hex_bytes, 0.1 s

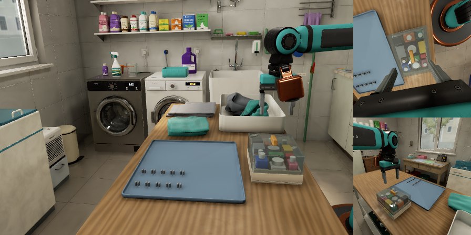R 323 257 891, 0 100 0, 99 0 -16, 80. Base. Camera 1293, -1 29 96, 100 3 0

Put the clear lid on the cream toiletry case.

done
